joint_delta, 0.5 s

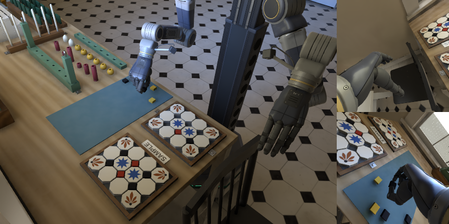R joints -30 -5 19 117 8 -76 -10, 404 -115 45, 0 -1 -100, 93 38 0, 8, tips 18 30 107, 18 62 109, 6 43 66, -10 40 59, -21 39 53. L joints 73 46 -39 112 42 -104 4, 422 420 231, 0 0 -100, -98 -19 0, 96, tips 15 12 123, 21 -106 124, 4 -106 125, -13 -107 122, -28 -104 102. Torso joints 603. Base. Camera 952 539 741, -53 -49 -69, -71 71 4

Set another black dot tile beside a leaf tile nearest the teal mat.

R437652419352484499468492t500505497i501492496m500500497r499502497l500501499 L501500500501501500500500 B500500500
